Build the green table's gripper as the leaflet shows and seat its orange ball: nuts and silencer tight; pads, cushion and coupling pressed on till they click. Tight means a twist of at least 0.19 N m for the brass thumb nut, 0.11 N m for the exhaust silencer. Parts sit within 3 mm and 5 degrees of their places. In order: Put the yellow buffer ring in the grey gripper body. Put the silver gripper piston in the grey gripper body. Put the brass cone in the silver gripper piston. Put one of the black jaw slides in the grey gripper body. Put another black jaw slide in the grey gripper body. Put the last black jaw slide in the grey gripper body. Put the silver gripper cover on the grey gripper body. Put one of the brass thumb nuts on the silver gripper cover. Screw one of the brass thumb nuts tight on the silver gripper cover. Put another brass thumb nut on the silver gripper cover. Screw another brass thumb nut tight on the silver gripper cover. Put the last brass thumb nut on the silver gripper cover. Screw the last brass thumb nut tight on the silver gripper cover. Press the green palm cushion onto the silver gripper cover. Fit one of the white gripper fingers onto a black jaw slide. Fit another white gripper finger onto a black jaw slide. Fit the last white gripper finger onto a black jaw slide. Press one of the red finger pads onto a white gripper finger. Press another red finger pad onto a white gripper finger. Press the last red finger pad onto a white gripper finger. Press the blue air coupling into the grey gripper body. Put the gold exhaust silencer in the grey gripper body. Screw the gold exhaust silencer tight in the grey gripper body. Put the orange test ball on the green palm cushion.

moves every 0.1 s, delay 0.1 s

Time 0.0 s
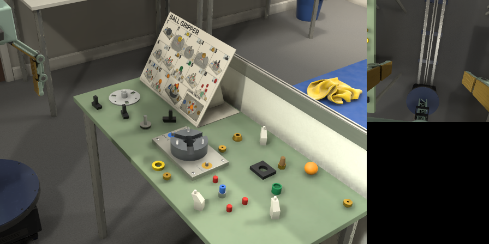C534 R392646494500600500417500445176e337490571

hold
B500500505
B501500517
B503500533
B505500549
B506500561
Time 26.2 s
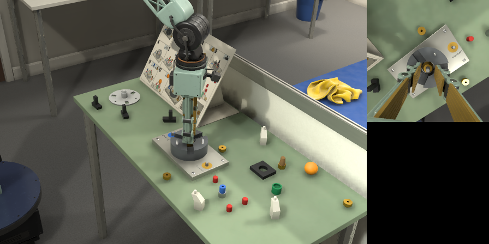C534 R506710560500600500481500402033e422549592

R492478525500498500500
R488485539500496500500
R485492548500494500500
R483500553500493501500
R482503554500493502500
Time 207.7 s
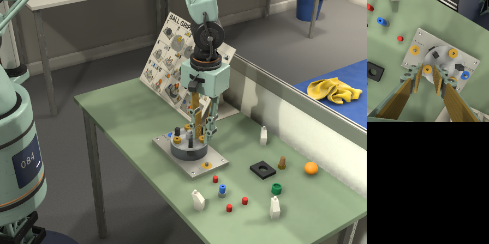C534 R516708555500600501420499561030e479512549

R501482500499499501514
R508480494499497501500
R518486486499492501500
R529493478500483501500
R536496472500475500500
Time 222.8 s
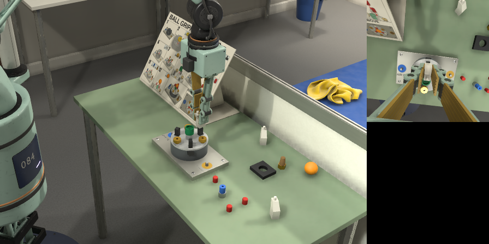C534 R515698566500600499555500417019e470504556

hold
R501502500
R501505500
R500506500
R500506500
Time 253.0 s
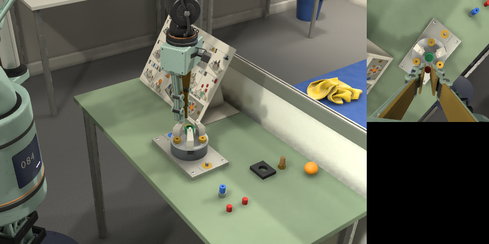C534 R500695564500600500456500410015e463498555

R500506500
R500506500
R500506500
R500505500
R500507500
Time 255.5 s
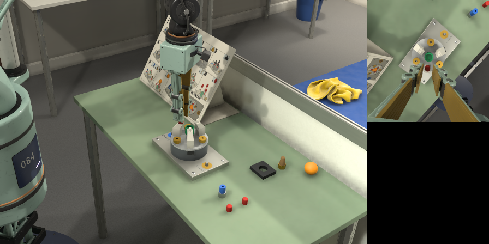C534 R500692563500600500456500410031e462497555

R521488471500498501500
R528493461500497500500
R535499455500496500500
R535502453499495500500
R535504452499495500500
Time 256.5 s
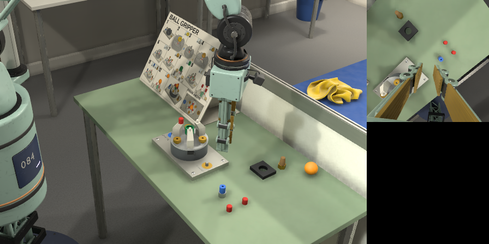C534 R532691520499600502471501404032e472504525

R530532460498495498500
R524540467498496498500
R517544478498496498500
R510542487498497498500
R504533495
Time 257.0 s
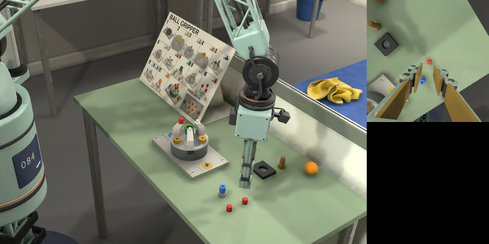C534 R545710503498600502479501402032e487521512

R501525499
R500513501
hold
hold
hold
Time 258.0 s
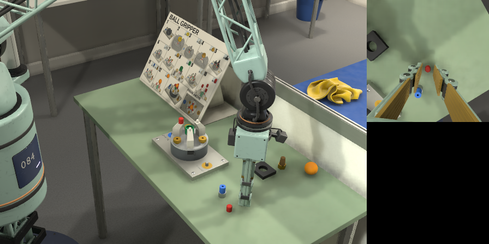C534 R545723502499600500480500402032e495532510

hold
hold
R500500500500500499475
hold
R500500500
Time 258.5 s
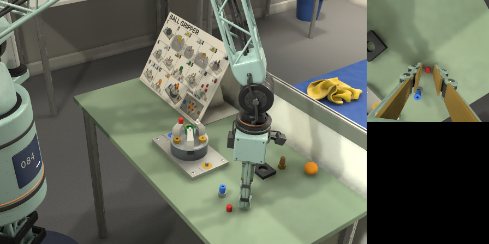C534 R545725502500600500480500402027e496533510

hold
hold
hold
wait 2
R500490500500499500500
R500480501500498500500
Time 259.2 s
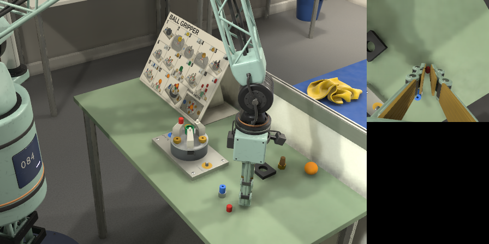C534 R545725502500600500480500402013e496533510

R498466504500495501500
R496459507500492501500
R491453516500489501500
R486453526500486501500
R481460537500484501500
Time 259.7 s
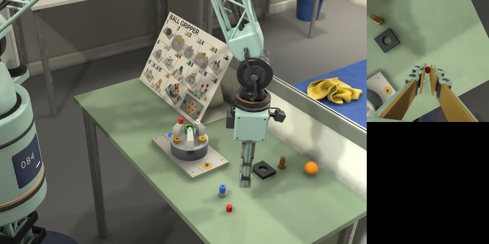C534 R543707506501600500491500400013e486519514

R476469544500482502500
R474479549500481502500
R473485552501481502500
R472490554501481502500
R472493554502481502500
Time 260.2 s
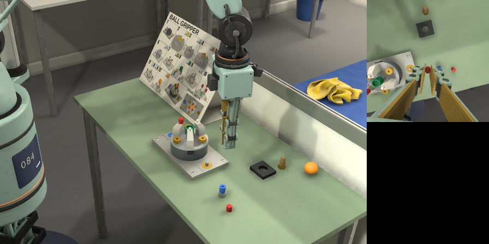C534 R531692528502600499523498403013e473504531

R472496554502483502500
R471499553502484502500
R474502548502487502500
R479505541502491501500
R485509529502495502500
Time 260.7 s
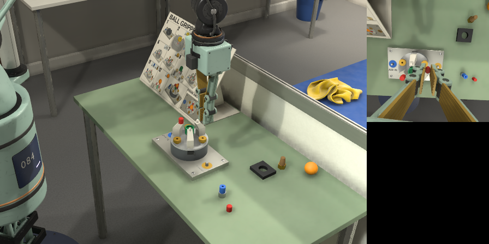C534 R517690556501600498551498414013e465499549

R490511519502497501500
R495508508
hold
R500500500
hold
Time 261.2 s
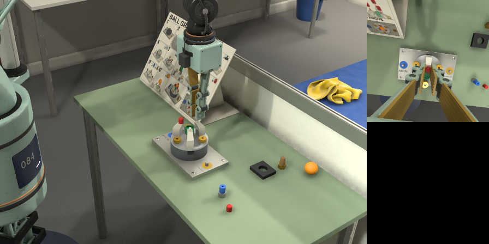C534 R512693564501600500555500417014e466500554

hold
hold
R500501500
R499503500
R499505500
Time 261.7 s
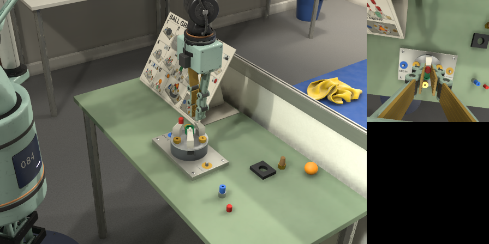C534 R512694564500600500555500417014e466501554

R500506500
R500505500
R500505500
R500505500
R500506500
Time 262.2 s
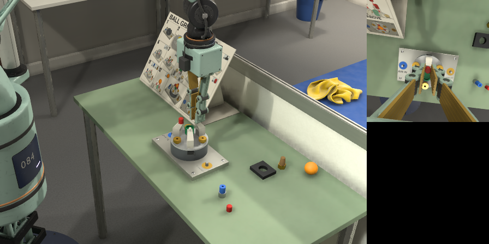C534 R512696564500600500555500417015e468502555

R500506500
R500506500
R500507500
hold
hold
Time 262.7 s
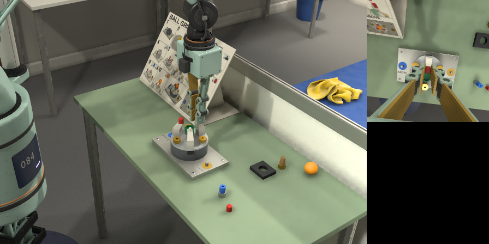C534 R512697564501600500555500417015e469503555

R501500500
hold
R500501500
hold
hold
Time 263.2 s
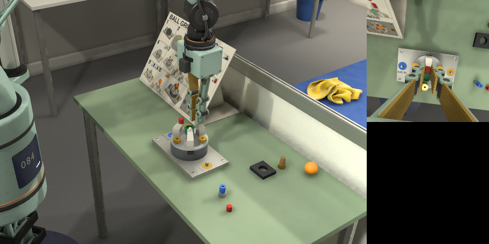C534 R512697564500600500555500417015e469503555

R500500500
hold
hold
hold
R500500500500500500510
R500500500500500500509
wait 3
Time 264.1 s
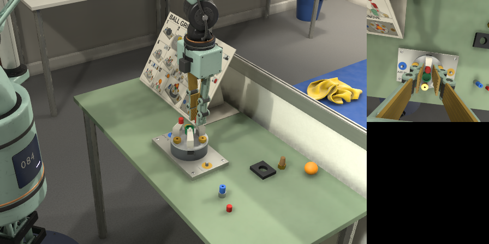C534 R512697564500600500555500417024e469503555

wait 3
R500494500
R500487499500500500508
R501480494500499500500
R504478487
R508483473500498501500
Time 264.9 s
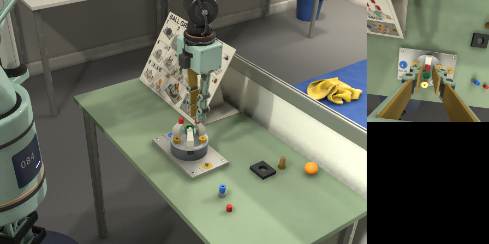C534 R513693563501600500556500417030e466500553

R512491459500496501500
R517498448500494501500
R517501444499493500500
R517504443499492500500
R518506443498491499500
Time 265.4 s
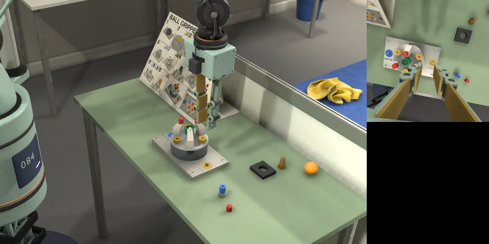C534 R519688542499600501562501422032e466498538

R517508443498490499500
R517511444498491499500
R516516444498491499500
R516522446498491499500
R514532453498492499500
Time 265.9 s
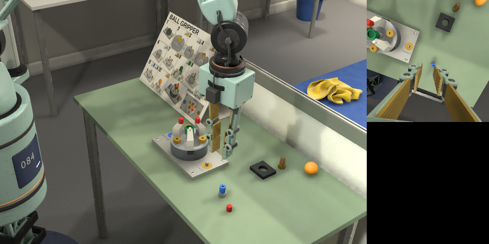C534 R528693513499600502575502434032e472505518

R512540461497493499500
R508544474497494499500
R504541486498495499500
R502533494
R500524498498499498500
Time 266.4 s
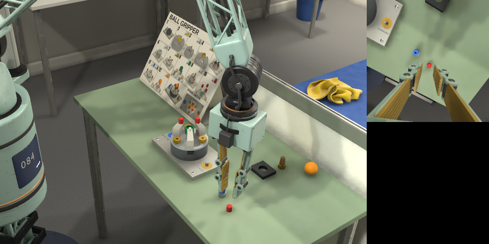C534 R533712495499600502582502443032e485520505

R500512500
hold
hold
hold
R500508500
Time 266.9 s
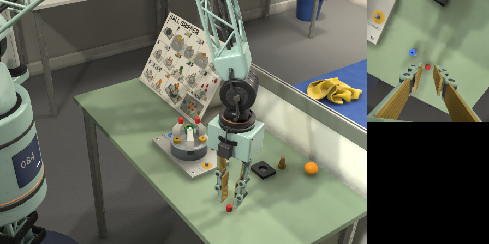C534 R534718495500600500583500444032e489525504

R500514500
R500517500
R500513500
R499508500
hold
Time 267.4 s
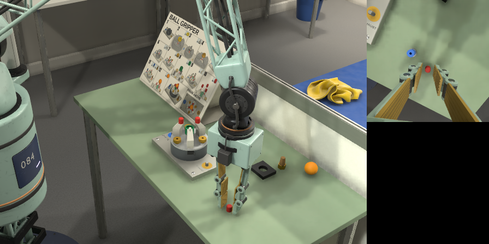C534 R533724495500600500583500444032e492529504

hold
R501499500500500500475
hold
R500500500
hold
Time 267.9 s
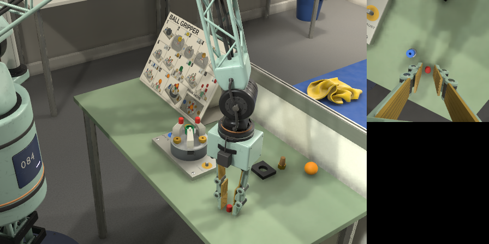C534 R533725495500600500583500444028e493530504

hold
hold
hold
hold
R500490500500499500500
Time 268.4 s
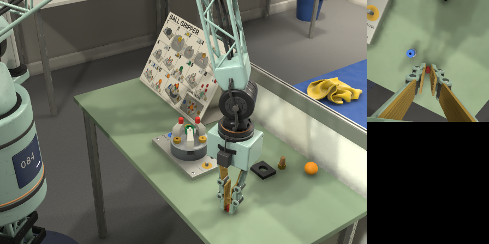C534 R533725495500600500583500444013e493530504

R500478501500498500500
R498462504500495500500
R496454509500492501500
R490449520500489501500
R485451531500486501500
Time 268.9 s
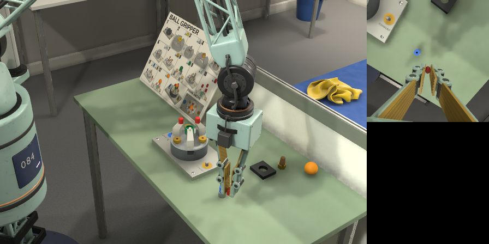C534 R532708497501600500588499452013e484519507

R480460543500483501500
R477470551500482502500
R475482557501481502500
R473488559501482502500
R472493559502483502500
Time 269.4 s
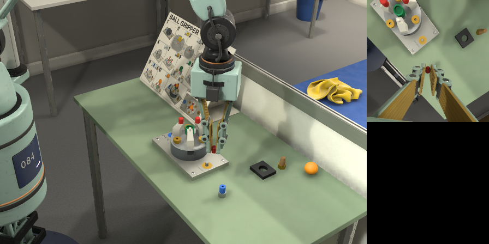C534 R521691522502600498598498481013e469501524

R473496559502484502500
R475500554502487502500
R478504547502490502500
R483508534502494502500
R490511522502497501500
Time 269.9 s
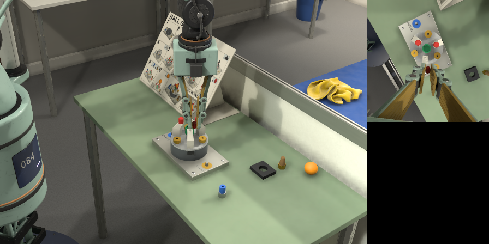C534 R508691549501600498600499505013e463497544

R495508510502499501500
R498504503502499501500
hold
hold
hold
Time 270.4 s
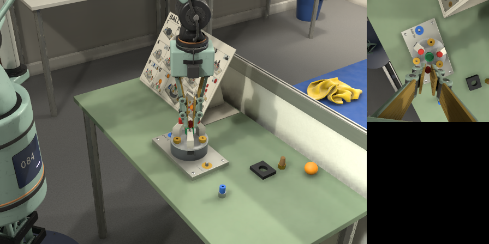C534 R507693553500600500600500507014e465498547

R500502500
R500504500
R500506500
R500506500
R500505500
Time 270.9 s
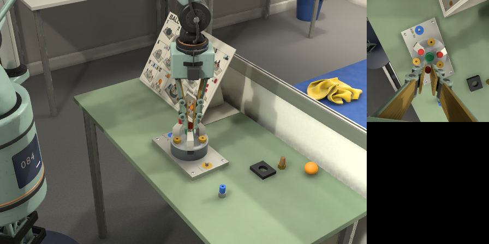C534 R507695553500600500600500507015e466499547

R500505500
R500505500
R500505500
R500505500
R500507500
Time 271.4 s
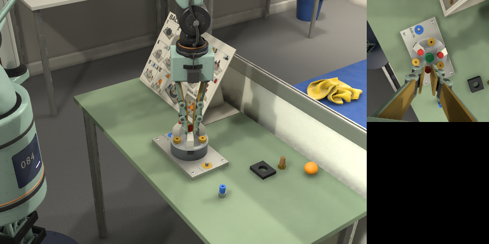C534 R507697553500600500600500507015e468501547

R500508500
hold
R500507500
hold
R500500500
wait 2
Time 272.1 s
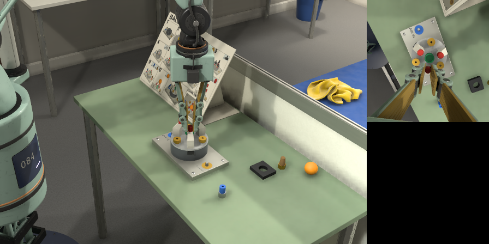C534 R507697553500600500600500507015e468501547

hold
hold
R500500500500500500510
R500500500500500500509
hold
hold
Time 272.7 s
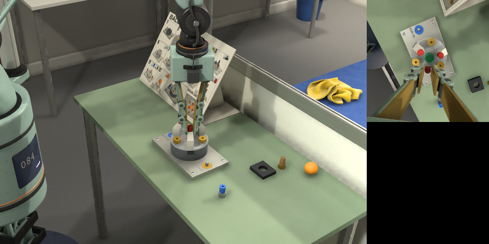C534 R507697553500600500600500507024e468501547

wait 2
R500495500
R501489499500500500510
R504480492
R509477483
R516482469
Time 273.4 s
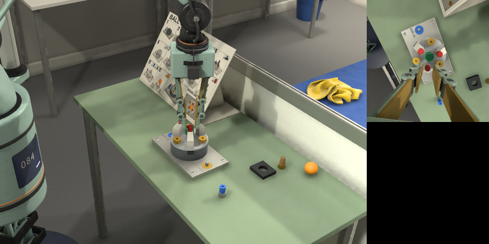C534 R507693552500600500600500507033e464498546

R523491458
R526501451
R526506450
R526513450
R525519452
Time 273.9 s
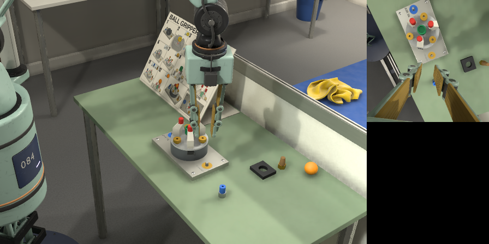C534 R518688531499600501600501507034e466498531

R523529458
R519537465
R512541477
R506539487
R503531495
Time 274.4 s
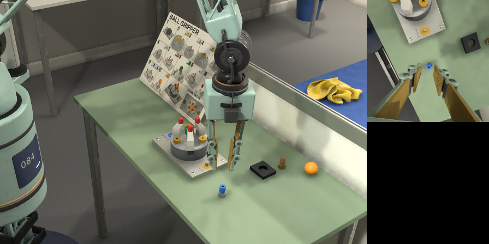C534 R529704511498600502600502507034e480512517

R501523498
R500512500
hold
hold
hold
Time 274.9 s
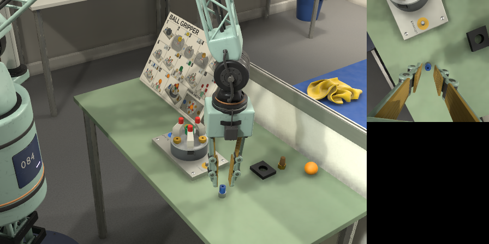C534 R530714510499600500600501507034e487519516

R500509500
R500517500
R500521500
R500517500
R500509500
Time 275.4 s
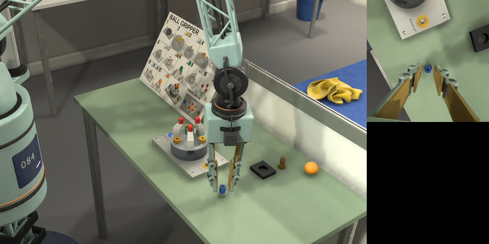C534 R530719510499600500600501507034e490524515

R500504500
hold
R500500500500500499474
hold
hold
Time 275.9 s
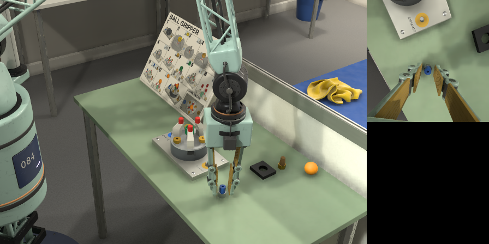C534 R530722510500600500600500507034e492526515

hold
hold
hold
hold
hold
R500490501
